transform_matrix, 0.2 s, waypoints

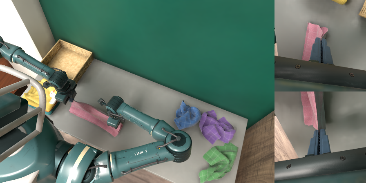R 334 -201 883, 6 0 -100, 100 2 6, 2. L 346 66 884, 7 0 -100, 100 0 7, 2. Base. Camera -14 -397 1911, 46 15 -88, 39 -92 5
right matrix: -0.022 0.998 0.058 0.334 1.000 0.022 -0.001 -0.201 -0.002 0.058 -0.998 0.883; gripper: 0.002
left matrix: -0.003 0.998 0.070 0.346 1.000 0.003 -0.003 0.066 -0.003 0.070 -0.998 0.884; gripper: 0.002
base: 0.000 0.000 0.000

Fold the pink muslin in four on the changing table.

right matrix: -0.022 0.998 0.058 0.328 1.000 0.023 -0.002 -0.201 -0.003 0.058 -0.998 0.884; gripper: 0.000
left matrix: -0.004 0.998 0.070 0.341 1.000 0.004 -0.003 0.066 -0.003 0.070 -0.998 0.885; gripper: 0.000
